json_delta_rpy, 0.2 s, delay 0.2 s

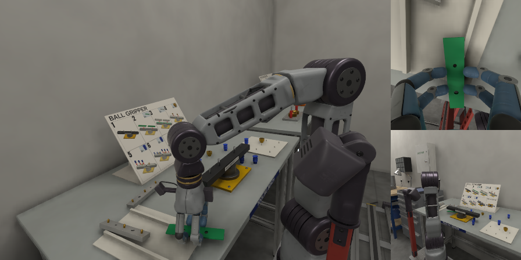R 532 279 15, 1 0 -100, 40 -91 0, 26, tips 18 -22 130, 18 20 130, -18 21 130, -18 -21 130. Base. Camera 254 590 424, 59 -75 -30, -80 -60 -8

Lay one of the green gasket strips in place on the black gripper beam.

{"arm": {"position": {"x": 4.7, "y": -23.5, "z": 26.1}, "rotation": {"roll": 0.1, "pitch": 0.2, "yaw": -5.3}, "grip": 0.09, "thumb": {"thumb_x": 0.0, "thumb_y": 1.0, "thumb_z": -0.3}, "index": {"index_x": 0.0, "index_y": -1.0, "index_z": -0.2}, "middle": {"middle_x": 0.0, "middle_y": -1.5, "middle_z": 0.0}, "ring": {"ring_x": 0.0, "ring_y": 2.4, "ring_z": -0.6}}}
